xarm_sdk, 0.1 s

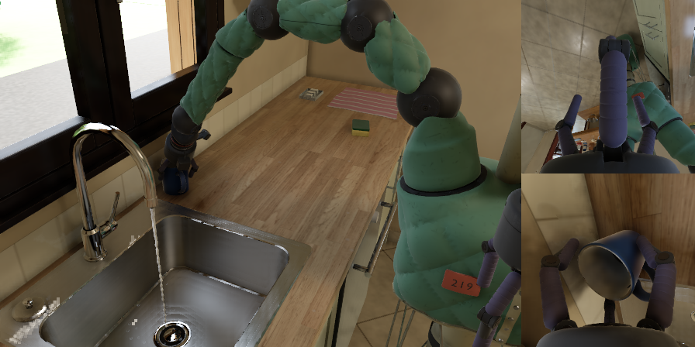R -23 -842 973, -29 -44 -85, -34 88 -34, 88. L 495 -29 1252, 0 0 -100, 0 -100 0, 102. Camera 901 -133 1611, -79 -37 -49, -43 90 2
right.set_servo_cartesian([-23.0, -841.5, 973.2, -157.8, -23.9, -168.4])
right.set_gripper_position(735)
left.set_servo_cartesian([494.6, -29.4, 1251.9, -179.9, 0.1, 0.0])
left.set_gripper_position(850)

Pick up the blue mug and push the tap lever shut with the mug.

right.set_servo_cartesian([-22.2, -837.9, 987.6, -158.0, -23.9, -168.3])
right.set_gripper_position(461)
left.set_servo_cartesian([494.7, -29.5, 1251.9, -179.9, 0.1, 0.0])
